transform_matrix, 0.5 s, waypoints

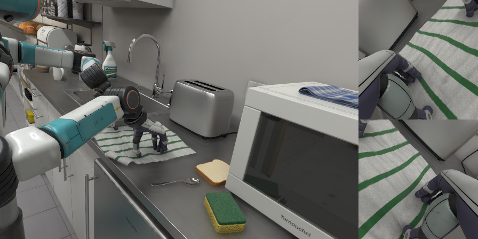R 429 -370 926, 4 0 -100, 99 15 4, 56, tips 15 15 121, 21 85 123, 4 85 123, -12 85 120, -28 86 105. L 438 -172 925, 3 -1 -100, -95 31 -4, 55, tips 13 -15 121, 21 -85 123, 4 -85 123, -12 -86 120, -28 -86 105. Camera 83 -933 1289, 59 73 -35, 80 -59 13
right matrix: -0.153 0.987 0.041 0.429 0.988 0.153 0.004 -0.370 -0.003 0.041 -0.999 0.926; gripper: 0.056; thumb: 0.015 0.015 0.121; index: 0.021 0.085 0.123; middle: 0.004 0.085 0.123; ring: -0.012 0.085 0.120; little: -0.028 0.086 0.105
left matrix: -0.313 -0.949 0.035 0.438 -0.950 0.313 -0.015 -0.172 0.003 -0.038 -0.999 0.925; gripper: 0.055; thumb: 0.013 -0.015 0.121; index: 0.021 -0.085 0.123; middle: 0.004 -0.085 0.123; ring: -0.012 -0.086 0.120; little: -0.028 -0.086 0.105

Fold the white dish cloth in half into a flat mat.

right matrix: -0.075 0.997 0.036 0.381 0.997 0.075 0.001 -0.378 -0.001 0.036 -0.999 0.920; gripper: 0.067; thumb: 0.016 0.003 0.122; index: 0.021 0.085 0.124; little: -0.028 0.086 0.106
left matrix: -0.393 -0.919 0.034 0.401 -0.920 0.393 -0.011 -0.181 -0.003 -0.036 -0.999 0.921; gripper: 0.066; thumb: 0.017 -0.004 0.123; middle: 0.004 -0.086 0.123; ring: -0.012 -0.085 0.120; little: -0.028 -0.086 0.106
